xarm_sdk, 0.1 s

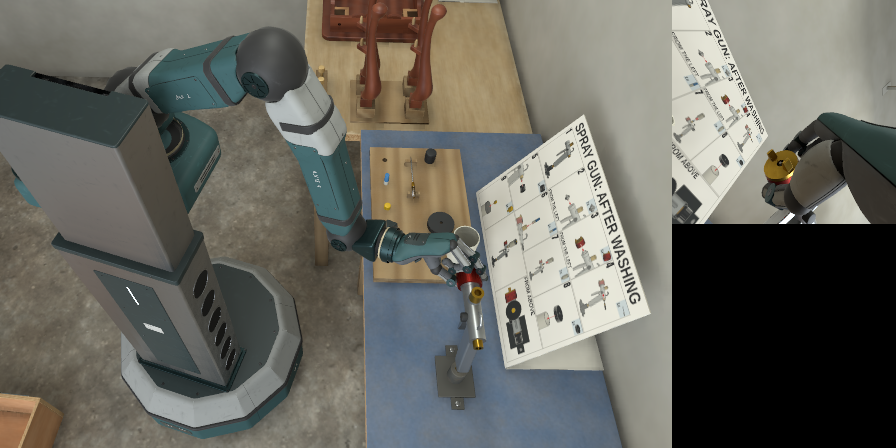R -21 -647 981, -28 -84 -47, 15 -52 84, 17, tips 16 25 123, 16 70 126, 6 45 63. Base. Camera -525 -538 1831, 53 15 -83, 30 -95 2
arm.set_servo_cartesian([-21.1, -647.1, 981.0, 119.3, 15.6, -9.7])
arm.set_gripper_position(154)
arm.move_thumb(15.5, 24.7, 123.4)
arm.move_index(16.3, 69.7, 126.0)
arm.move_middle(6.1, 44.6, 63.4)
base.move(0.0, 0.0, 0.0)

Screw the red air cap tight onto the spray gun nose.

arm.set_servo_cartesian([-1.1, -620.5, 993.6, 120.4, 14.4, -8.0])
arm.set_gripper_position(119)
arm.move_thumb(15.5, 26.7, 124.4)
arm.move_index(15.3, 63.6, 125.0)
arm.move_middle(6.1, 43.6, 74.4)
